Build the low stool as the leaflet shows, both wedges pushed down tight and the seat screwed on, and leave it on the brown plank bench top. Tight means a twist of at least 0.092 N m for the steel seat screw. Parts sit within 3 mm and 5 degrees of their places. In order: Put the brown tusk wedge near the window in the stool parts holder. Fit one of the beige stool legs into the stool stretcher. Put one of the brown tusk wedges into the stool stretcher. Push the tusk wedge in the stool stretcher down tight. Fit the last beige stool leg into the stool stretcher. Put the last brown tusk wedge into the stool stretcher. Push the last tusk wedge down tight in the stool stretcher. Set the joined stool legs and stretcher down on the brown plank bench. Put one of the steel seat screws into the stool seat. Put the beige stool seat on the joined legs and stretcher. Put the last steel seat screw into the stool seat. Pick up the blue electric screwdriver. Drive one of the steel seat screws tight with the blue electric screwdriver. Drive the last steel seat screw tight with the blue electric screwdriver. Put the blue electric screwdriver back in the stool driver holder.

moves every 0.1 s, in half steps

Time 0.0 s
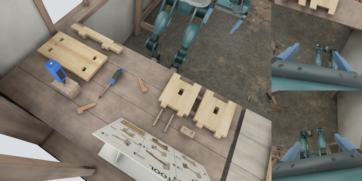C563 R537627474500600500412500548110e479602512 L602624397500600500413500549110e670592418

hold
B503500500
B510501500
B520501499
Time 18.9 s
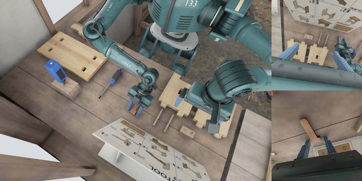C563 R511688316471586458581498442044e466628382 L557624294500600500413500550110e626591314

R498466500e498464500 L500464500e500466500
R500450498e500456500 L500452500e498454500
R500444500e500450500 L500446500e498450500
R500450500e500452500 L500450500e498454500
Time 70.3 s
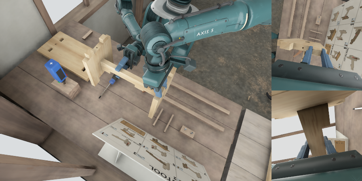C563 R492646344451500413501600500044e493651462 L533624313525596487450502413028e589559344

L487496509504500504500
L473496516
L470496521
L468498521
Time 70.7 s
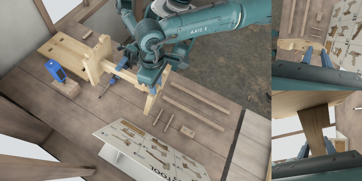C563 R492646344451500413501600500044e493651462 L527624316524596488450502413028e586560344

L466498521e469498513
L470498521e473498513
L476496518e477500510
L481496514e485500509
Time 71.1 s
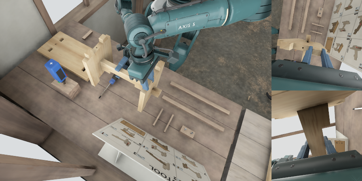C563 R492646344451500413501600500044e493651462 L522624320524596488450502413028e580560346

L485498509
L493498507
hold
hold
hold
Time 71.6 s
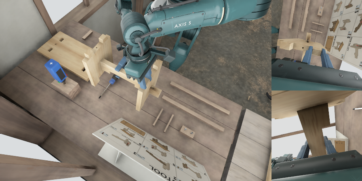C563 R492646344451500413501600500044e493651462 L520624321524596488450502413028e578560347

L500500502500500502522
L500498502
hold
hold
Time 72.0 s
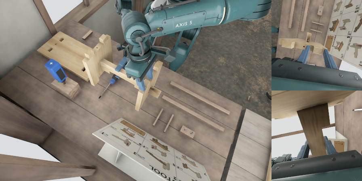C563 R492646344450500413499600501044e493651462 L520624321523596488450501413049e579560347

hold
hold
L500488502
L500464502
L502438504500504500490
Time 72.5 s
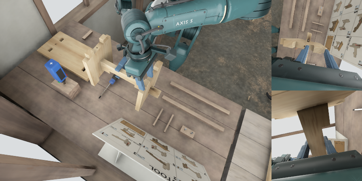C563 R492646344450500413500600501044e493651462 L520622321524596488450501413050e579558348

L503422506498510500500
L505426508496518502500
L507448513494528503500e528462501
R491494507 L507470515494534505500e538468499
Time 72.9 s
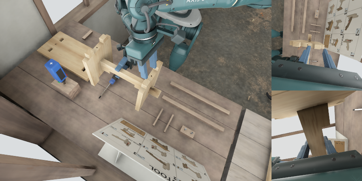C563 R492646344450500413500600501044e493651462 L520607322520596483440498420040e582551348

R474494518 L508478517494538505500
R451496531 L506484518494538505500
R435494538 L506492520496538504500
R426492543 L506504520498538502500
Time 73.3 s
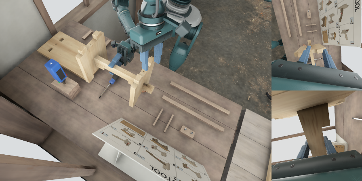C563 R483646349451501413500600501044e487650469 L522603326511596475420493440040e590547347

R426492545 L506514520500538502500
R426496545 L506524520500538502500
R426496543 L508532519502538500500
R433494538 L508538519502538500500
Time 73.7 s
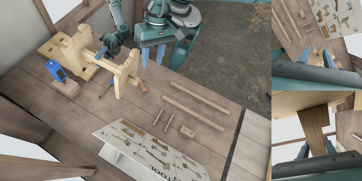C563 R467646358451500413500600500044e477646480 L523608330502596473407492464040e596549345

R447494531e465478533 L506542520504538500500e523516490
R466494521 L508546519504538500500e521520490
L508546521504540500500e521522490
R498496502 L508546521504540502500e523524490
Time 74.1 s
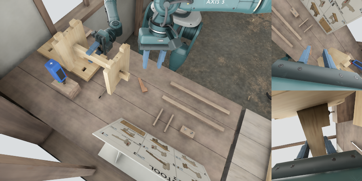C563 R459645363451500413500600501044e472643485 L524617334495597476401493492040e601554343

L508546521504538502500
L508548523504536502500
L508552523504538502500
L508554521506538503500
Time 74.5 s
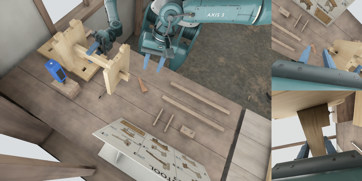C563 R459646363450500413500600501044e472643484 L526628339488598481402492520040e605559341

L508558519506538503500
L506560520504538502500
L506566518502538502500e510532495
L505568516502538500500e502530496
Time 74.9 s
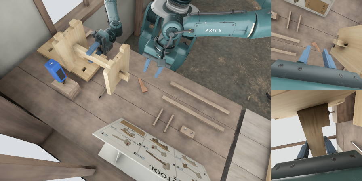C563 R459645363450500413500600501044e472643484 L527640343482598489412489545040e608567339

L507570515502538498500e498532498
Re498506500 L505568514502538498500e494534499
L507568513500538496500
R500492500496500500500 L507566511497538494500
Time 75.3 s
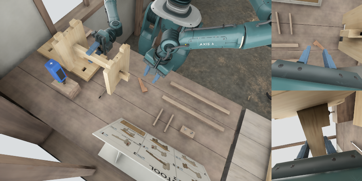C563 R459645363450500413500600500044e472643484 L528655346482598495427490568040e607574339

R502498502 L509572513497538492500
L507568511497536490500
R500494500498500498500 L509570513497538490500
L507568509497536490500e470528505
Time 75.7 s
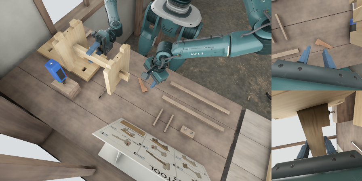C563 R459646363450500413499600500044e472643485 L529668348487599498445495584040e603582339

L505570506497536492500e468530507
L502562502497530492500e470526507
L502548500495522494500e478522506
L502528500498514496500
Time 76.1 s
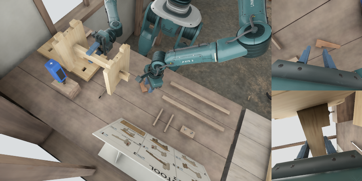C563 R459646363450500413500600500044e472643484 L530682349493600499467499594040e596587341

hold
L502502500500502500500
hold
hold
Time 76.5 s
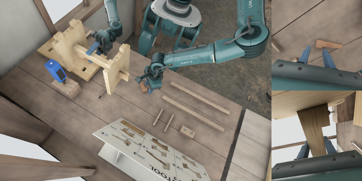C563 R459645363450500413500600500044e472643484 L530685349493600498471500596040e596588341

L499508506
L499518512498500502500
L499522510
L500520504
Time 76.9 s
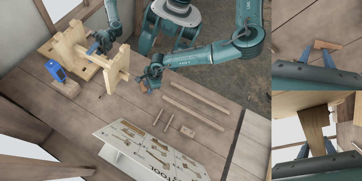C563 R459645363450500413500600500044e472643484 L530687351493600498471500596040e595590341

hold
L502504500
L500500500
L500500500500500500460
hold
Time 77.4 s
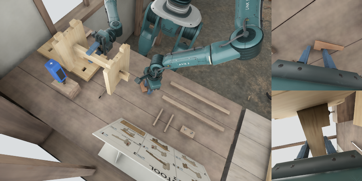C563 R459645363450500413500600500044e472643484 L530689350493600498471500596038e595591342

hold
hold
hold
hold
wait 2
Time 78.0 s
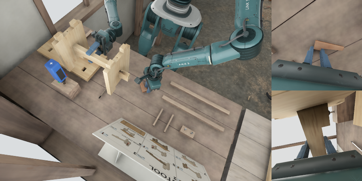C563 R459645363450500413500600500044e472643484 L530689350493600498471500596021e595591342

L500476502
L500450500
L493426491498508500500
L486416483498518498500e503450494
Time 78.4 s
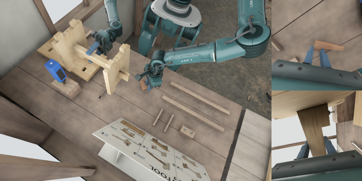C563 R459645363450500413500600500044e472643484 L529680350492600497473501596021e597586341

L478420474498528498500e496450496
L471434467498534498500
L468440463498538498500
L469442467496538500500
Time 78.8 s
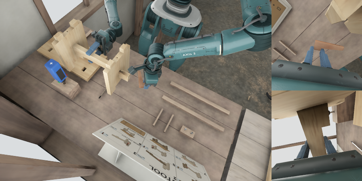C563 R459646363450500413500600500044e472643484 L524666343493600498497502600021e595578340

L473442472488534503500
L478444480480532506500
L483446490477528508500e500456502
L485448493473524511500e506458501
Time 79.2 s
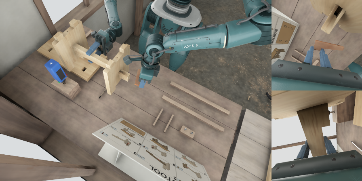C563 R459646363450500413500600500044e472643484 L519654338488599488520514597021e595571341

L486450497471522511500e508464501
L488452497471522511500e506466503
L488454499471520511500
L490452499471520511500
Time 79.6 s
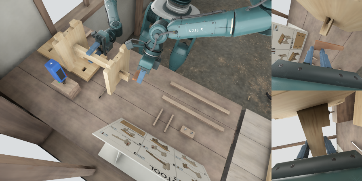C563 R459646363450500413500600500044e472643484 L516645338478594472531533589021e596564341

L490454499469518509500
L492458499467516509500
L492460503465514509500
L497462510465510511500
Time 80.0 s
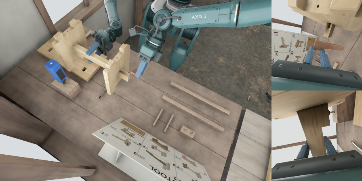C563 R459645363450500413500600500044e472643484 L514636337467583455538555574021e597559342

L500464518465508513500
L504466524465504515500
L508468525465502517500
L509470527465502517500
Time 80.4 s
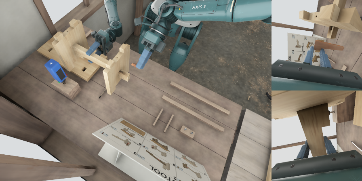C563 R459645363450500413500600500044e472643484 L514628342456563436534578553021e595558343

L505474528466500519500e464506505
L500476524468500519500
L491478515468500519500
L486480505466498519500
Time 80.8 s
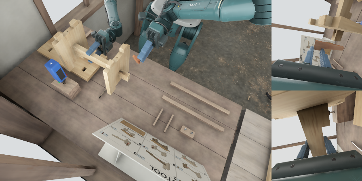C563 R459645363450500413500600500044e472643484 L514622346448540424522592533021e588560344

L478482496466498519500
L469484489468498521500
L465488485470500521500e453524516
L466492485472500519500
